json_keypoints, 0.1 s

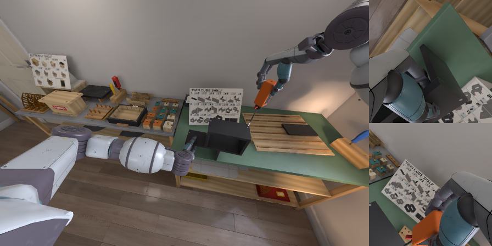R 633 -234 504, 2 2 -100, 94 34 3, 34, tips 5 28 151, 30 78 154, 7 87 155. L 605 34 123, 96 -27 0, 0 0 100, 10, tips 20 -38 154, 30 -67 154, 6 -68 154. Base. Camera 130 14 756, 70 12 -71, 17 -99 0
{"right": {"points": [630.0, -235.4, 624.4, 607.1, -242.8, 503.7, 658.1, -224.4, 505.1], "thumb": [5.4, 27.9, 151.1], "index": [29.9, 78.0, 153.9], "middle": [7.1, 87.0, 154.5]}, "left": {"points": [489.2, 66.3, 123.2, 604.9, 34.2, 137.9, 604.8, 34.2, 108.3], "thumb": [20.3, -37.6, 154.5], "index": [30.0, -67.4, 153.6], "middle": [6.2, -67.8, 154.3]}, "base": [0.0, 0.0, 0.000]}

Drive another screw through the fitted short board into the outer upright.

{"right": {"points": [628.2, -237.3, 621.4, 612.5, -242.6, 500.9, 649.4, -229.3, 501.9], "thumb": [16.1, 67.8, 139.3], "index": [29.4, 54.6, 144.4], "middle": [6.8, 70.1, 148.6]}, "left": {"points": [488.9, 66.3, 123.9, 604.5, 34.2, 133.9, 604.5, 34.2, 113.9], "thumb": [22.6, -55.6, 149.5], "index": [29.4, -57.7, 149.9], "middle": [6.6, -60.0, 150.5]}, "base": [0.0, -0.1, 0.000]}
